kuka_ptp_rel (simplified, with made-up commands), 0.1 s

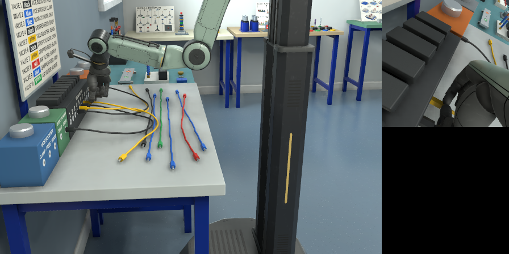R joints 1 12 93 -24 -95 89, 600 -80 901, 18 22 -96, 0 -97 -23, 0, tips 22 46 129, 25 65 132, 8 52 86, -14 49 76. Torso joints 768. Base. Camera 275 1444 1357, -3 -94 -35, -100 4 -1

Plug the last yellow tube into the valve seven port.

PTP_REL {A1 0.31, A2 0.11, A3 -0.35, A4 0.10, A5 0.30, A6 -0.19}
GRIP(0.3)
SET_thumb({thumb_x 0.0, thumb_y 0.9, thumb_z -0.1})
